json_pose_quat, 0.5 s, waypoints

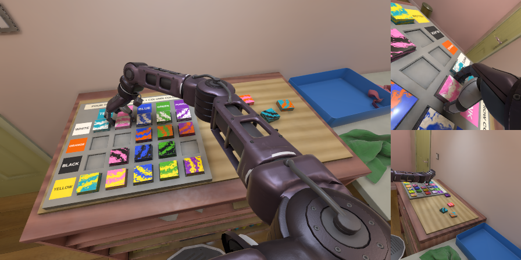R 627 -38 920, 0 0 -100, 36 93 0, 54, tips 12 5 105, 20 72 105, 5 72 105, -8 36 47, -18 35 43. Base. Head -31 50. Camera 118 -42 1378, 55 -34 -76, -52 -86 0
{"arm": {"position": [0.627, -0.038, 0.920], "rotation": [0.001, -0.184, -0.983, -0.002], "gripper": 0.054, "thumb": [0.012, 0.005, 0.105], "index": [0.020, 0.072, 0.105], "middle": [0.005, 0.072, 0.105], "ring": [-0.008, 0.036, 0.047], "little": [-0.018, 0.035, 0.043]}, "base": [0.000, 0.000, 0.000], "head": [-0.545, 0.864]}

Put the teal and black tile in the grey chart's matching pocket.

{"arm": {"position": [0.608, -0.078, 0.954], "rotation": [-0.001, -0.234, -0.972, -0.001], "gripper": 0.061, "thumb": [0.013, 0.002, 0.105], "index": [0.020, 0.076, 0.106], "middle": [0.005, 0.076, 0.105], "ring": [-0.008, 0.035, 0.053], "little": [-0.018, 0.033, 0.047]}, "head": [-0.544, 0.864]}
